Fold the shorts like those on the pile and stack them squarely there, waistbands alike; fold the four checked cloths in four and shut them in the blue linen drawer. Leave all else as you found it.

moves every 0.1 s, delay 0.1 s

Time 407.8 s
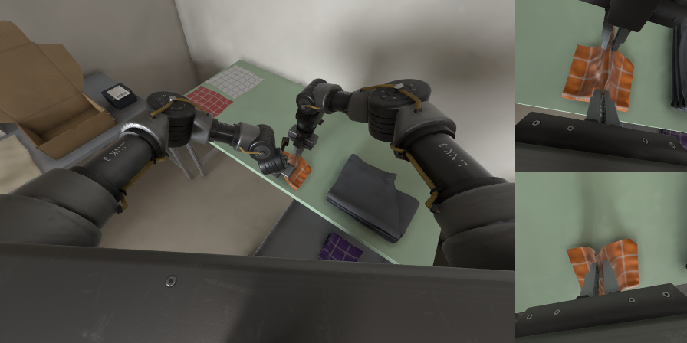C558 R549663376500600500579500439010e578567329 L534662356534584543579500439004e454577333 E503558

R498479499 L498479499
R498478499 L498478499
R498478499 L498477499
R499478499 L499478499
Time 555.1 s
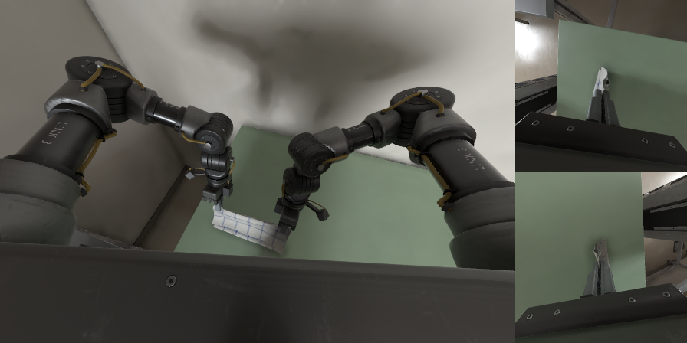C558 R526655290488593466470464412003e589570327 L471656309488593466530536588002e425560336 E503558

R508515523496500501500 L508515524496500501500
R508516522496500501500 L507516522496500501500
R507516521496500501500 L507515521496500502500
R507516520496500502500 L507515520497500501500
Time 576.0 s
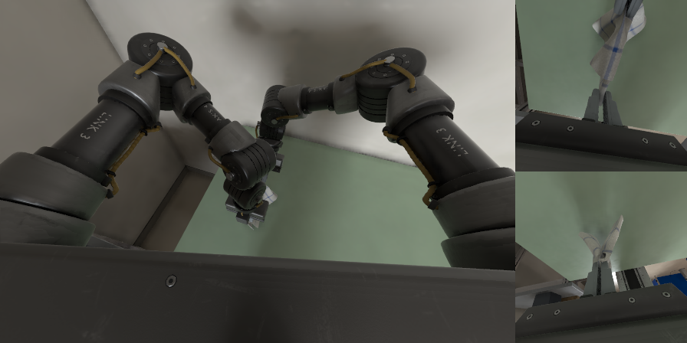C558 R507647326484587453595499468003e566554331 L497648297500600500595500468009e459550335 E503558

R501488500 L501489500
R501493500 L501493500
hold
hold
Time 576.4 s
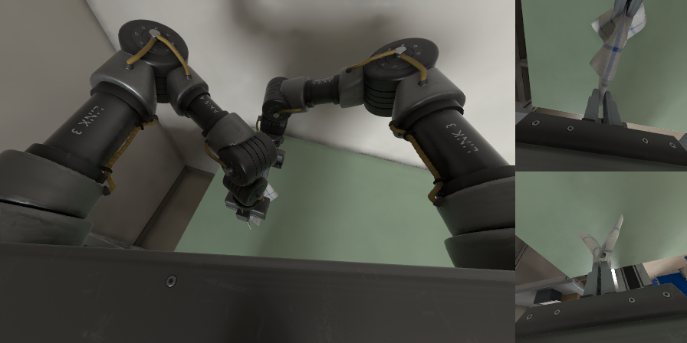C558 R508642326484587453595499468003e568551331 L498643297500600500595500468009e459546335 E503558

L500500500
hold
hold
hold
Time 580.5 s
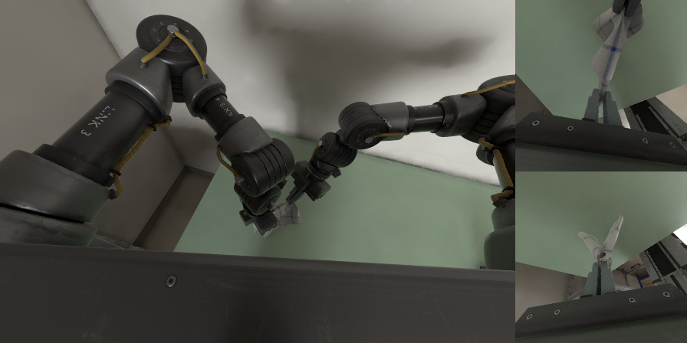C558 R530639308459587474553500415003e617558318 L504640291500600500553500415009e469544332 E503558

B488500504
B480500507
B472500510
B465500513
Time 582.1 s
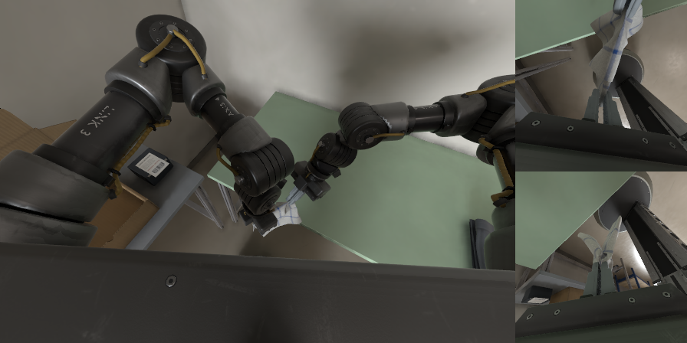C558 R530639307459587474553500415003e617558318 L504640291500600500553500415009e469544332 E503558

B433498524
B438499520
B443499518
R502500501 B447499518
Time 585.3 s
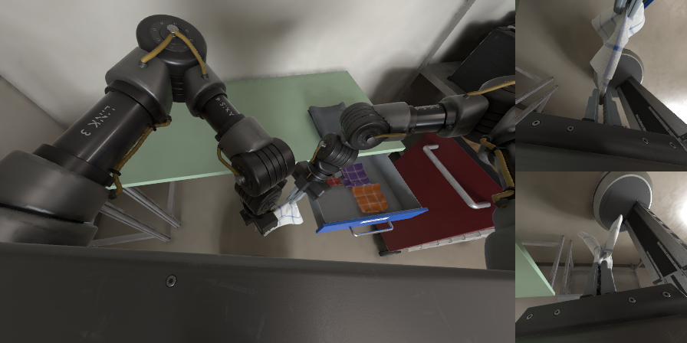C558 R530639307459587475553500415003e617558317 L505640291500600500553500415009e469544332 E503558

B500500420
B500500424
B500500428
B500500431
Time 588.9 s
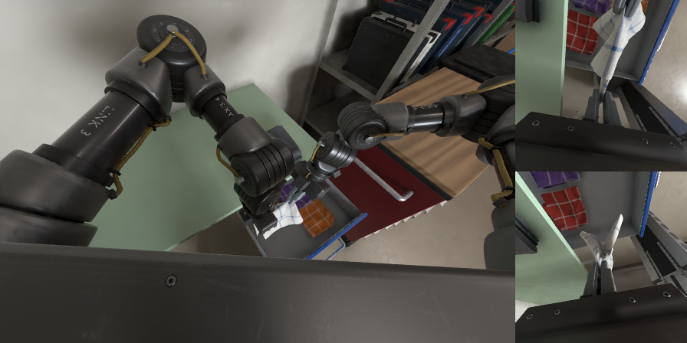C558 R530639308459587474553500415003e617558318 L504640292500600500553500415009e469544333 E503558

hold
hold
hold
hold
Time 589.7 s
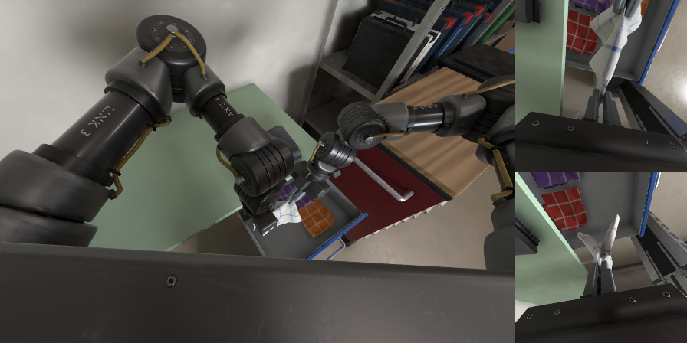C558 R530639307459587474553500415003e617558318 L504640291500600500553500415009e469544332 E503558

hold
hold
hold
hold
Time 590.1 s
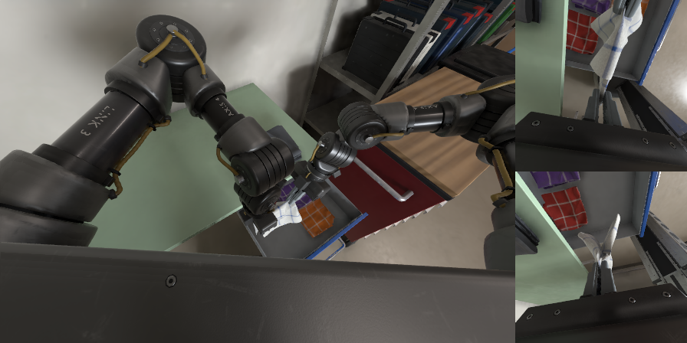C558 R530639308459587474553500415003e617558318 L504640291500600500553500415009e469544332 E503558

hold
hold
hold
hold
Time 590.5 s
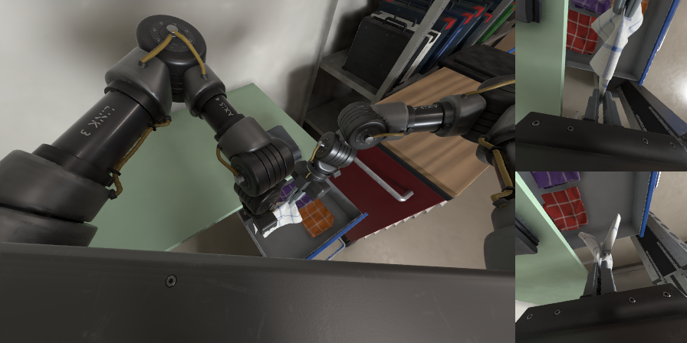C558 R530639308459587474553500415003e617558318 L504640292500600500553500415009e469544332 E503558

hold
hold
hold
hold
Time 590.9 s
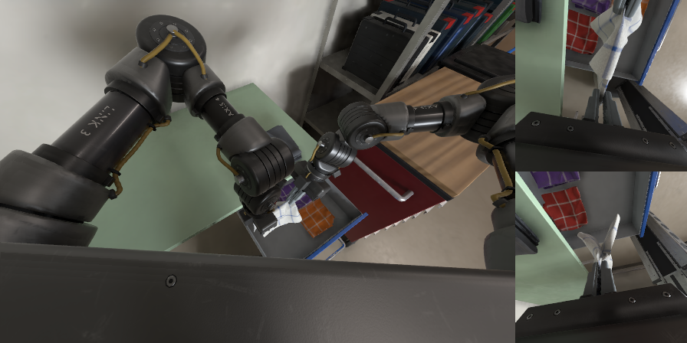C558 R530639308459587474553500415003e617558318 L504640292500600500553500415009e469544332 E503558

hold
hold
hold
hold
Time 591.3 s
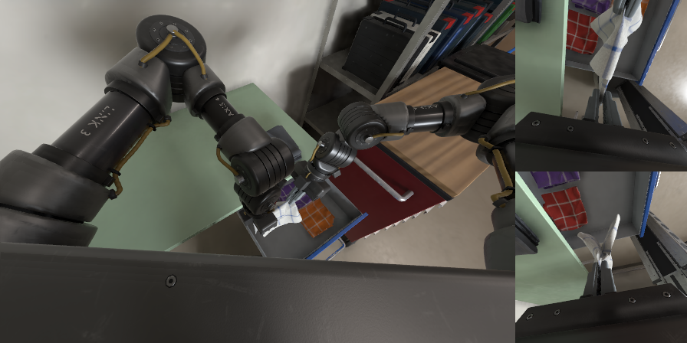C558 R530639308459587474553500415003e617558318 L504640291500600500553500415009e469544332 E503558

hold
hold
hold
hold
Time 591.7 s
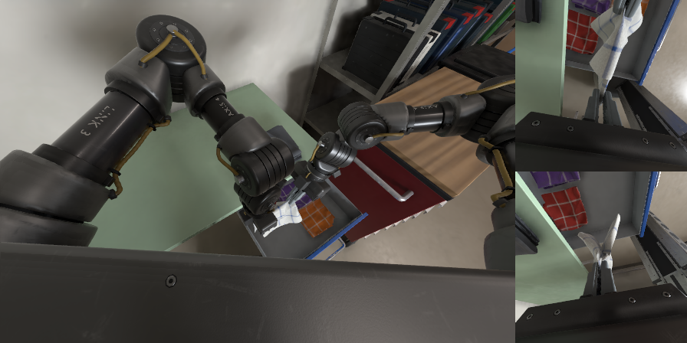C558 R530639308459587474553500415003e617558318 L504640292500600500553500415009e469544332 E503558

hold
hold
hold
hold
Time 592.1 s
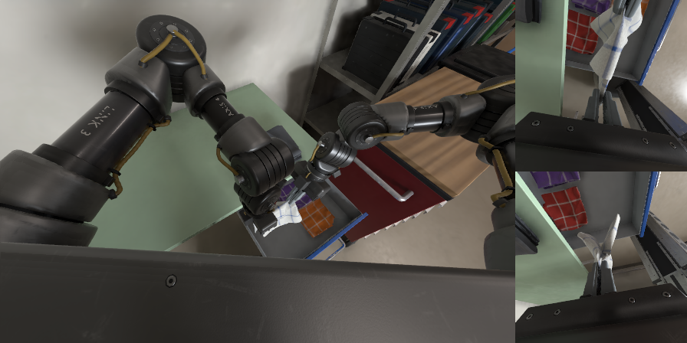C558 R530639308459587474553500415003e617558318 L504640292500600500553500415009e469544332 E503558

hold
hold
hold
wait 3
R504503498499500499500 L504503498499500500500
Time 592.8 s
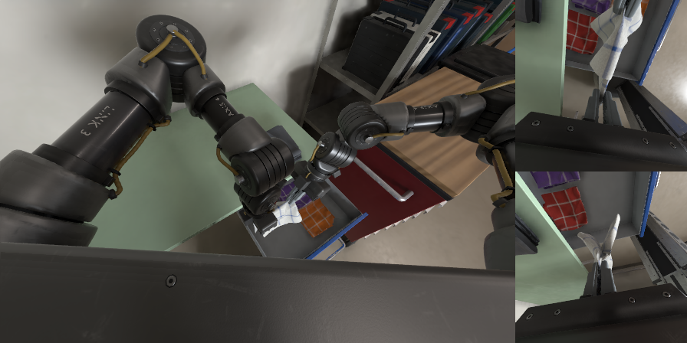C558 R530639308459587474553500415003e617558318 L504640292500600500553500415009e469544332 E503558

R509505497498500499500 L509505497498500499500
R513507496498500499500 L512507496498500499500
R514508496498500499500 L514508496497500499500
R513510496497500498500 L514510495497500498500
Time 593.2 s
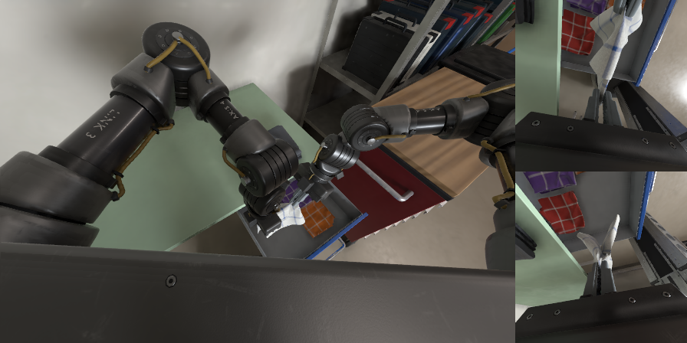C558 R534641306460587472553497415003e619559316 L508643290501600497553497415009e471547332 E503558

R513510496497500498500 L513510495497499498500
R513511495497500497500 L513511495497499498500
R514512495497499497500 L513512495497500498500
R514514494497499497500 L514514494496500498500
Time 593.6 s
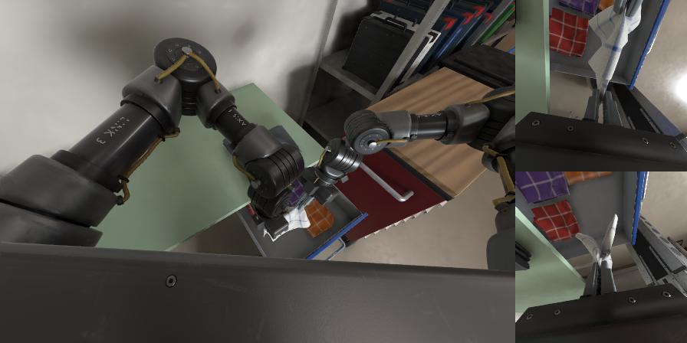C558 R539645305462587469553493416003e621561315 L513646289503600493554493416009e472551332 E503558

R513514495497500498500 L513514494496500498500
R513516494496500498500 L512515494496500498500
R513517495496500497500 L512517494496500498500
R512519494496500497500 L512519494496500498500
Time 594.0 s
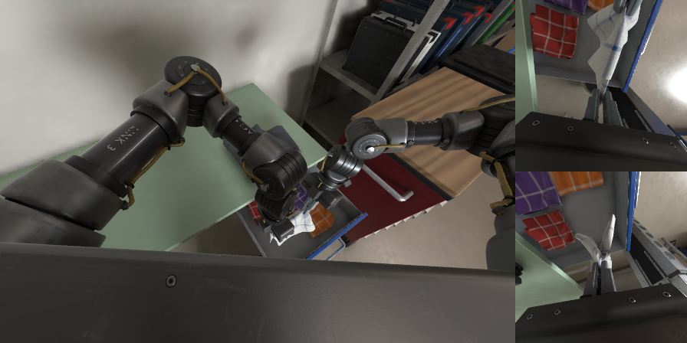C558 R544651303465587464553487417003e622564314 L518652286506599488553487416009e472558331 E503558

R511520494496500497500 L511520495496500497500
R511521494496500497500 L511521495496500497500
R510522494495500497500e495511501 L510522494496499497500
R509523492495500497500e495511501 L509522492496500497500
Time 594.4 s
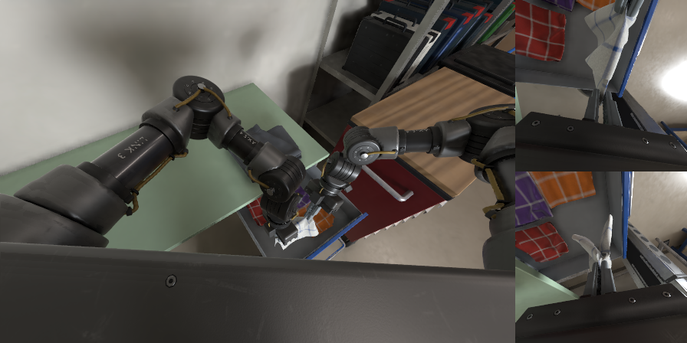C558 R548659300468586459553480417003e622569313 L523661284509598482552480417009e472567330 E503558

R508523490495500497500 L508523490496500496500
R508523489496500497500 L508523489495500496500
R508522489496500497500 L508523488495500497500
R508523487496500497500 L508522487495500497500
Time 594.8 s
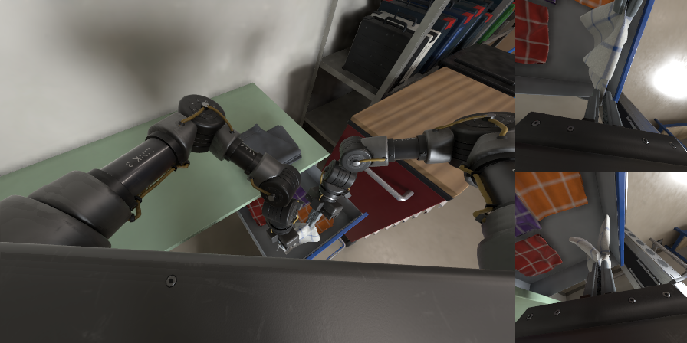C558 R552668297472584454552473419003e620573313 L526669280513596476551473419009e471576329 E503558

R508522486496500497500 L508522486496500497500
R510522484496500497500 L509521485496499497500
R510521484496500497500 L510521484496499497500
R508522487496500497500 L508521487497500497500e496529488
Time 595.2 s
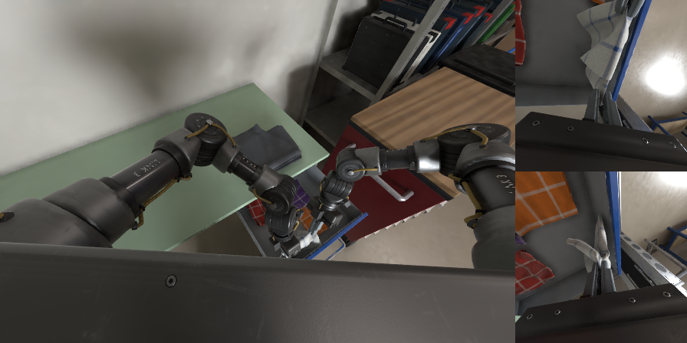C558 R556678290475582448550465421003e619581311 L530679274517594470551465421009e471588324 E503558

R504522493497500497500 L505522493497500498500e492527489
R498519503498500498500 L498519503498500498500
R492515512 L492516512498500499500
R488511518499500500500 L488512519
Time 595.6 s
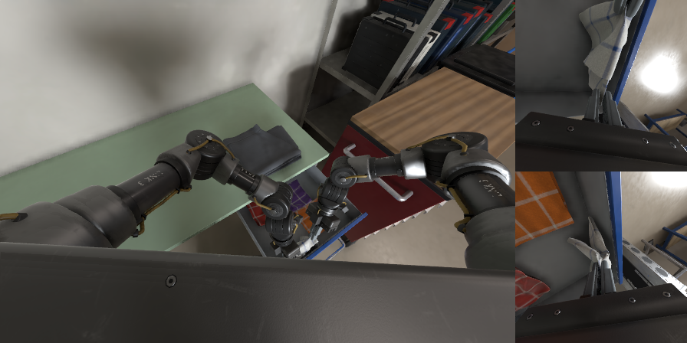C558 R556686290477581446550462422003e615586312 L531687273519592467549462422008e468596322 E503558

R487510521 L486510521
R487511520 L486510521
R487512519 L488512518
R488513517 L489514517
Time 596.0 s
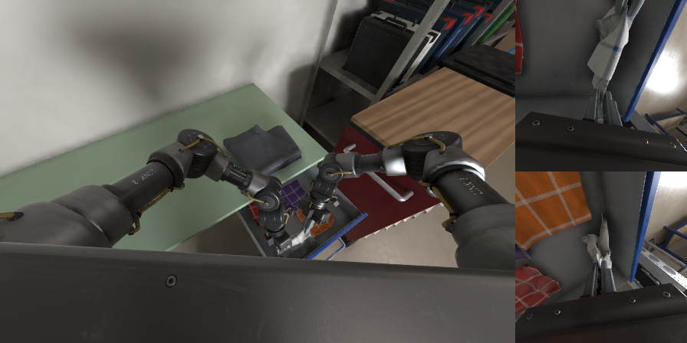C558 R551690297477580445550461423003e607589315 L526691281519592466549461422008e463596323 E503558

R490514516 L489514516
R491515515 L490514516501500500500
R491515515501500500500 L491515515
R491515514 L492515513501500501500
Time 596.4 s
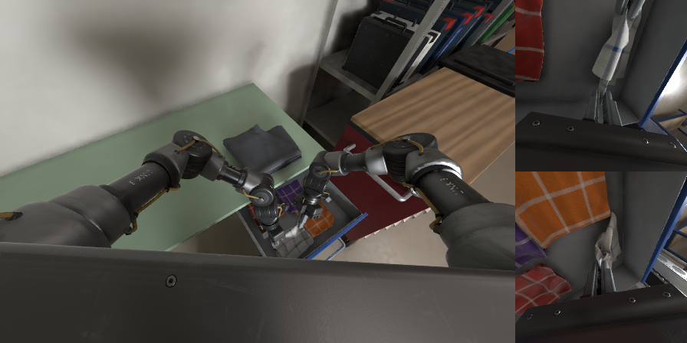C558 R547696304477580445550461422003e596593317 L521698288519592466549461422008e458598323 E503558

R492515513502500500500 L492515513
R492515512 L492515512
R493514511 L492514511501500500500
R493513510 L493513510
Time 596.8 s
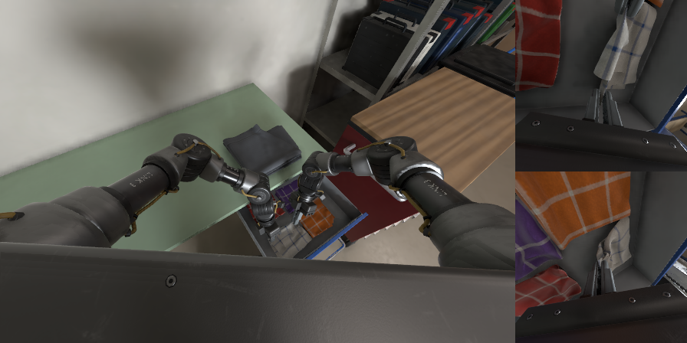C558 R544702309477581446550462422003e590596317 L518703292519593467550462422008e458600323 E503558

R494513510 L493513510
R494513508 L494513509
R494512508 L495512509
R495511508 L495510508
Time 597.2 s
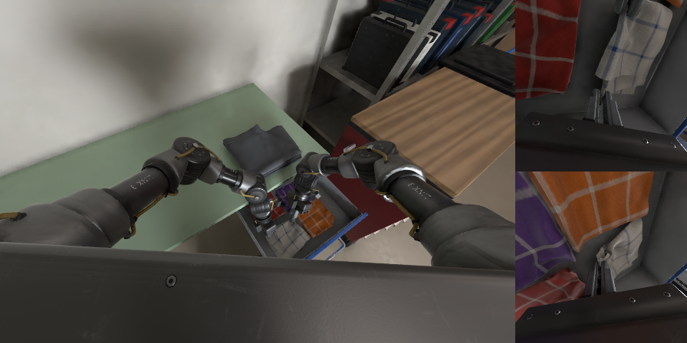C558 R542707312477581446550462422003e582600317 L516708296519593467549463422008e457602321 E503558

R495509508 L495509507
R497506504 L497506505
hold
hold
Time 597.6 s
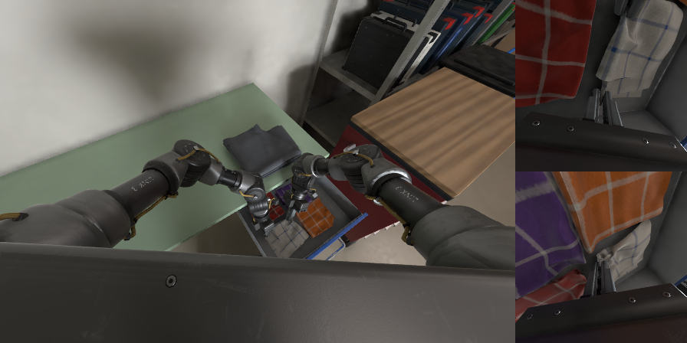C558 R540710315477581446550462422003e575603316 L515711299519593468550463422008e457603320 E503558

hold
hold
R499499501500500501510 L499499500500499500508
R499499502 L499498501500499500510
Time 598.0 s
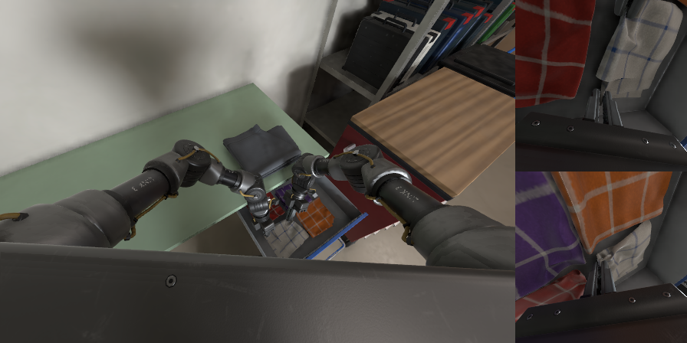C558 R540710315477581447550463422003e575603316 L515711299519593468550463422008e457603320 E503558

R500499502 L499497501500500500505
R500499502500500500518 L499496501500500500507
R500498502 L499496500
L499497500
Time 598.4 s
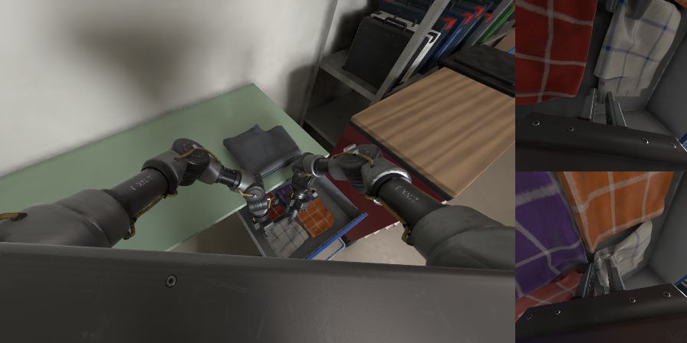C558 R540709316476581447550463422021e575603316 L514710299519593468550463422020e456603321 E503558

R501498501 L499497500
R501498501 L499497500499500501500
R503498502 L497497499499501502500
R505498503 L496498498499502503500
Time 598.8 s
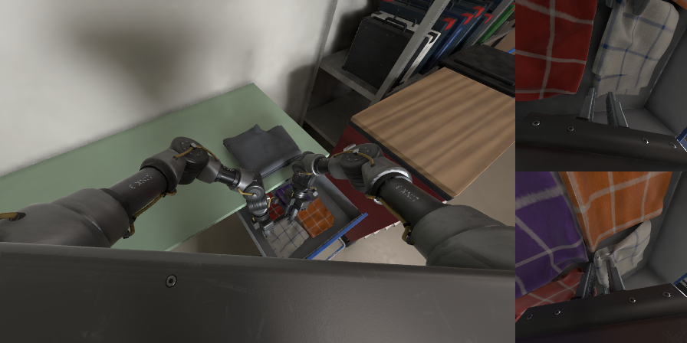C558 R540709316476581447550463422021e575602316 L514709299518593467550463422020e455602322 E503558

R508498505 L493498496498502504500
R509497506 L492498495498502504500
R510497506501500501500 L491497495498501504500
R510497506501500501507 L493497495499501504508
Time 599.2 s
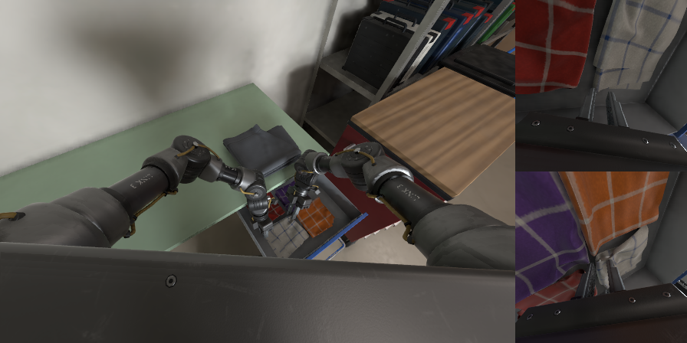C558 R543708318476581447550463422021e575601317 L511708297513593465550463422020e457601322 E503558

R509496505502500501500 L495496496500501504500
R508494505503500502500 L497494497502501504500
R508491504504500502500 L497491498503501504500
R507489504505500503500 L499489498504501504500
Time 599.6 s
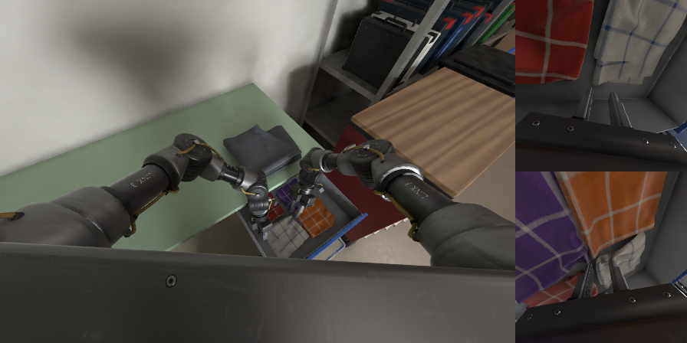C558 R547705320474583450551468420028e583598317 L509705296507594466551468421028e458599323 E503558

R507487503505500503500 L500487498504501504500e501497502
R506486502504500503500e527484501 L500486497504500503500
R504490501503500502500 L500490498502500502500
R501495500 L500496499501500501500
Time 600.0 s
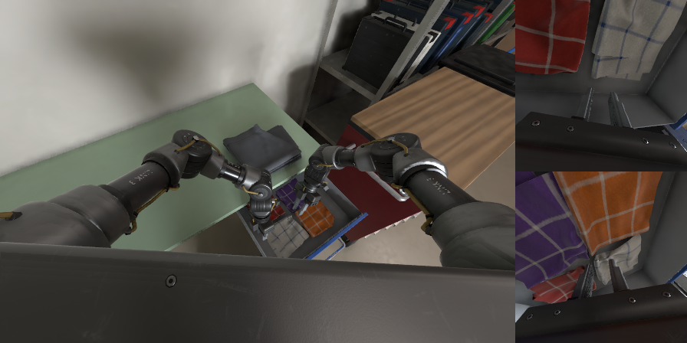C558 R549701321472584454552474419028e591594318 L509701295503596471552473419028e458598324 E503558

hold
hold
hold
R502490499502500500500 L501492498502500500500
R504480498504501501500 L503484497503500500500
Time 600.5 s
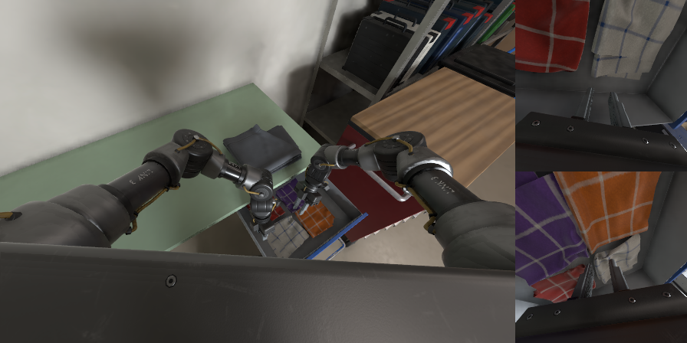C558 R550700321471585455552475419028e595592318 L509700295502596471552474419028e459597324 E503558

R506471498507501501500 L503477497505500499500
R507470496507501501494 L503476497505499499500
R508469494508501501500 L502474498506499499500
R509470492509501501500 L501474499506499500500
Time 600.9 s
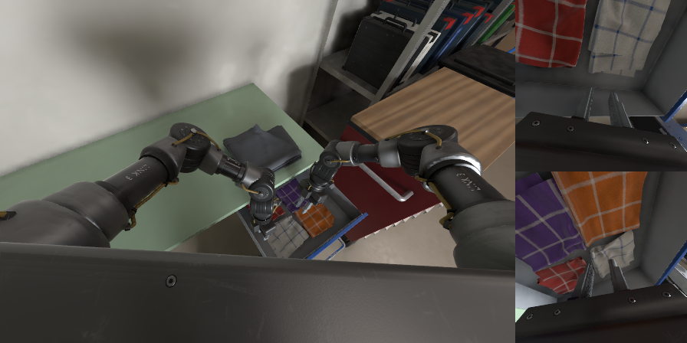C558 R552689320470588463551483416026e609583316 L510692294503597477553479418028e458591327 E503558

R510472489510501501500 L501473500506499500500
R511475486510501501494 L501472500506499499500
R513478482512502502500 L498472501505498500500
R515480478514502502500e541486473 L494471501504497501500
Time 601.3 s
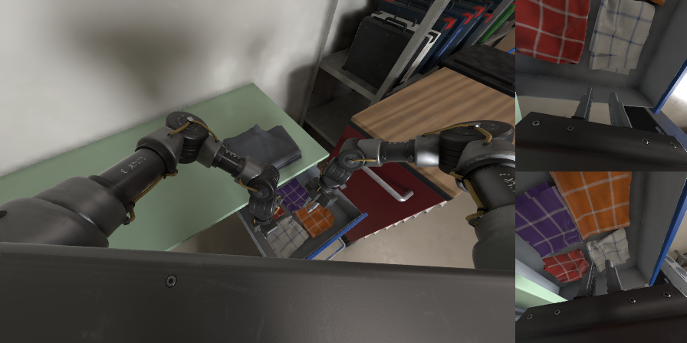C558 R555680316469591475550493414016e620578312 L510682294504599485553485417028e459586329 E503558

R518482473516502502500 L489471502504496501500
R521483467517502502493 L485471502504495501505
R523485462518502502500 L480472502503495501500
R523487461518502502500 L478473502503495502500
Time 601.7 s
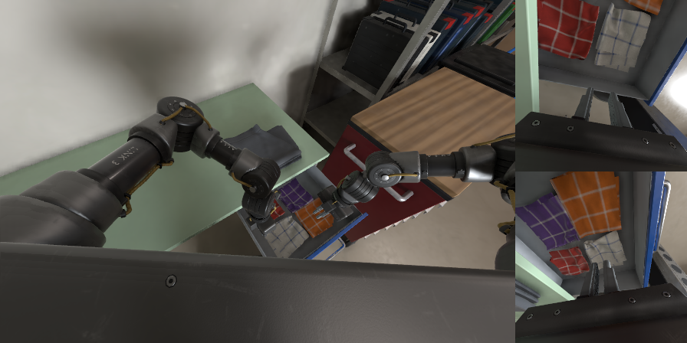C558 R562673306466594495548513413008e637574298 L507671295504599491558490419028e457578332 E503558

R522492461519502502500 L474476504503495502500
R520496463519503503500 L472478505503494502500
R519503463518503503500 L469481507502493502500e479477507
R519509463517502502500 L466483509502493502500e479469507
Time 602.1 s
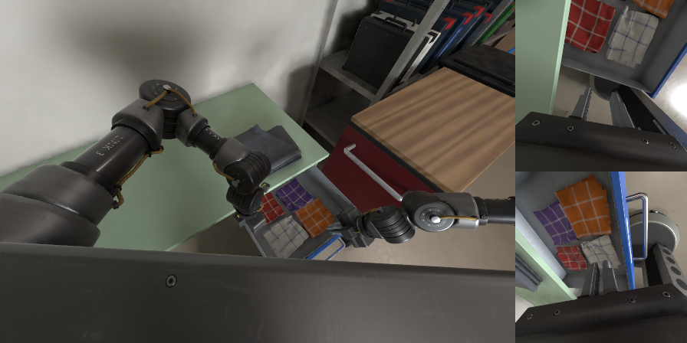C558 R571669291463591520544536418008e654576272 L497661296503600495564495423033e451570335 E503558

R518516464517502501500 L461486511502492502500e471470507
R516521466517502502492 L458487513501492501507e462474503
R512524472518502502500 L456489514501492501500e454482501
R507524480518502501500 L456491513501492502500
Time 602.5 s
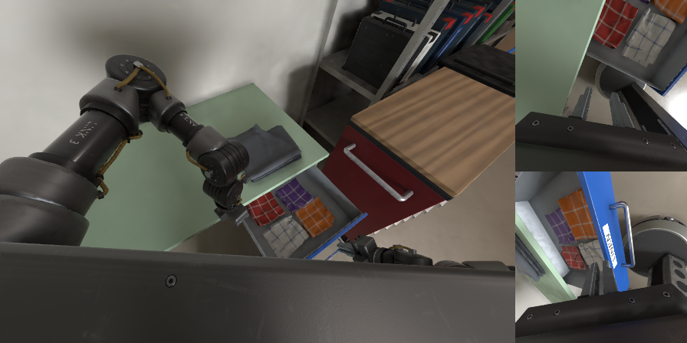C558 R577674277462584540541554426008e659582248 L482655300501600498572498430038e440559337 E503558

R501524488515502501500 L457494511501492502500
R497524495510502501500 L459494510501493501500
R494524500507501501500e484529502 L463496509500494500500
R494524502505500501500 L465497508500494500500
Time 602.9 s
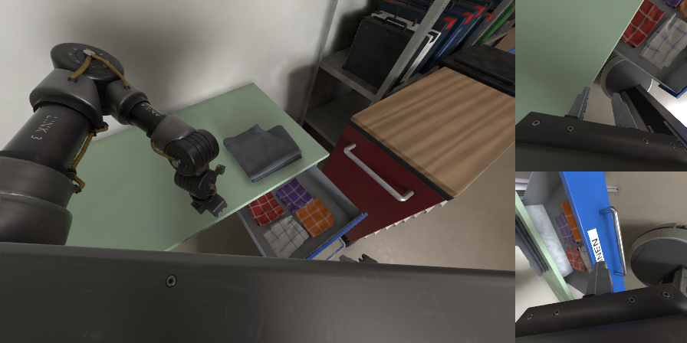C558 R579683271462574556538567437000e654594241 L466651305500600500579500438040e421555336 E503558

R494523505503500500500 L470499507500495500500
R493523509 L476500505500496500500
R491520514 L482500504500497500500
R490518516 L485499504500497501500
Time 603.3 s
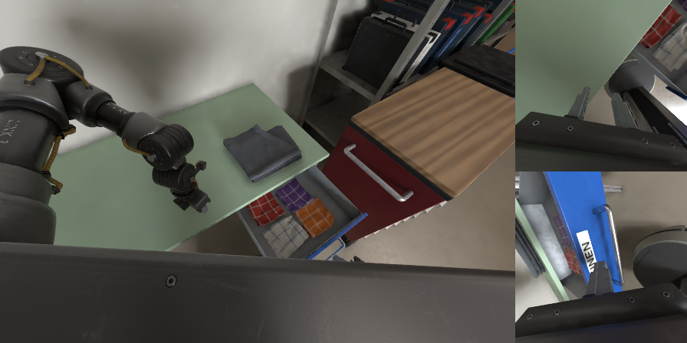C558 R577693273462571559538570440000e649603243 L454651308500600500583500444040e405554331 E503558

R492513513500500500500 L490500503
L495500501
hold
hold
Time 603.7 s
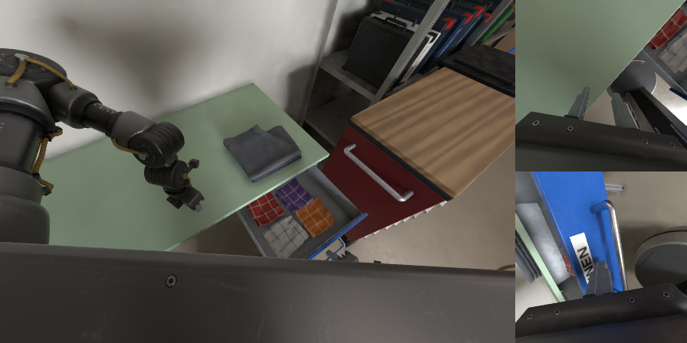C558 R574698278462571559538570440000e646608246 L450651309500600500584500446040e400553328 E503558

hold
R498500504
R495500507
R493500510
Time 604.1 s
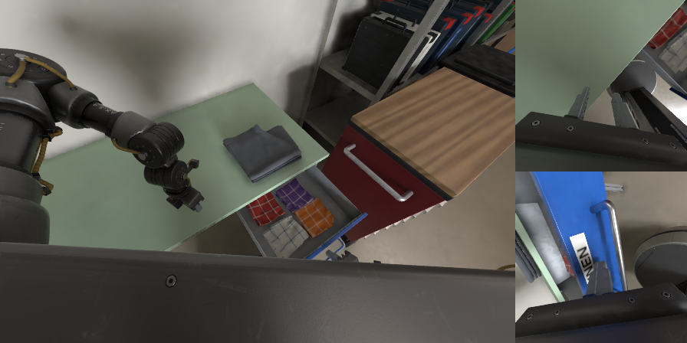C558 R574698278462571559538570440000e646608246 L449651309500600500584500446040e400553329 E503558

R493500511
R492500512
R491500515
R490500516
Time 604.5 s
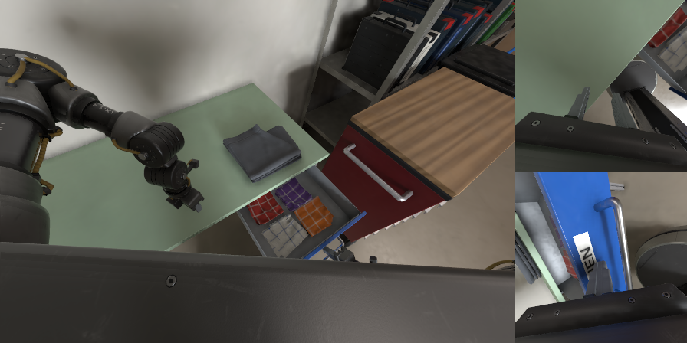C558 R571698282462571559538570440000e645609249 L449651309500600500584500446040e400554329 E503558

R490500517
R489500517e494505513
R489500518e493505514
R489500518e493505513
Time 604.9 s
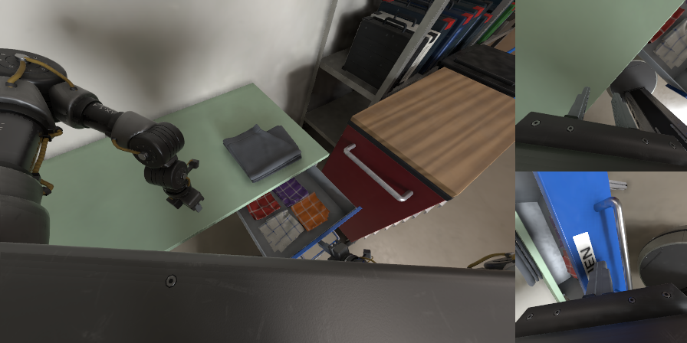C558 R568698288462571559538570440000e643610252 L449651309500600500584500446040e400553329 E503558

R488500519
R488500519
R488500520
R487500521
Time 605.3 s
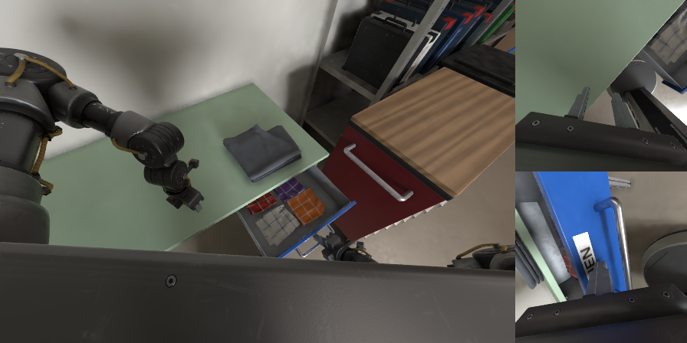C558 R563698295462571559538570440000e640612258 L449651309500600500584500446040e400553329 E503558

R487500521
R487500521
R487500521
R487500522
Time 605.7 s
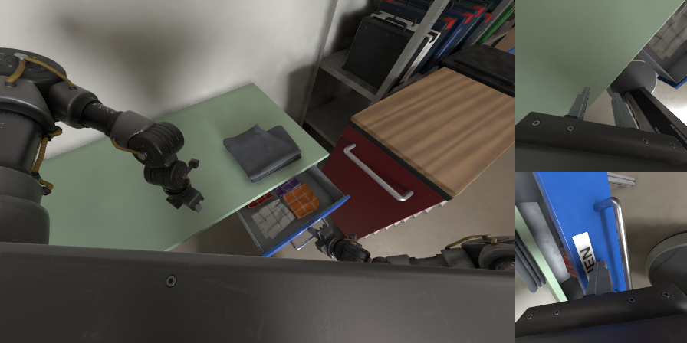C558 R559698302462571559538570440000e638613262 L449651309500600500584500446040e400553329 E503558

R487500522501500500500
R487500522e489503517
R487500522
R487500522
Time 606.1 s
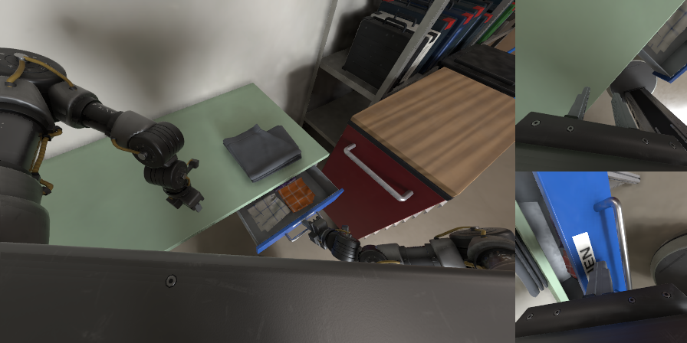C558 R554698310462571559538570440000e634614268 L449651309500600500584500446040e400553329 E503558

R487500522
R487500521
R488500521
R488500521
